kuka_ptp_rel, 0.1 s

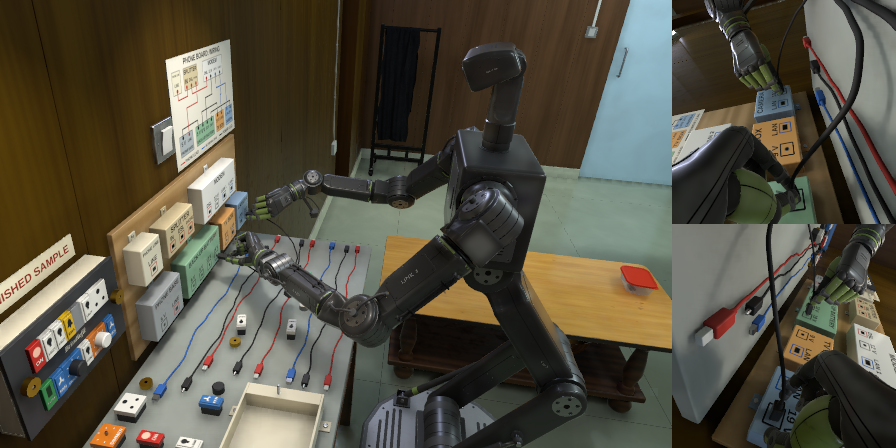R joints 36 30 -22 67 94 -40 -138, 686 -244 87, 93 2 -36, -2 100 0, 19, tips 15 24 124, 16 71 125, 6 44 74, -10 40 66, -22 39 59. L joints 44 20 -57 73 52 -7 -71, 662 11 80, 92 -9 -38, 0 97 -24, 0, tips 15 -38 124, 17 -52 125, 6 -45 63, -10 -43 56, -22 -42 51. Torso joints 420. Base. Camera 215 1097 794, 13 -88 -46, -98 -17 5

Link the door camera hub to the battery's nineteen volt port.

R: PTP_REL {A1 0.03, A2 -0.03, A3 -0.01, A4 -0.08, A5 0.01, A6 -0.01, A7 -0.04}
L: PTP_REL {A1 0.83, A2 0.29, A3 -1.24, A4 -0.56, A5 0.89, A6 0.76, A7 0.21}
L: GRIP(0.3)
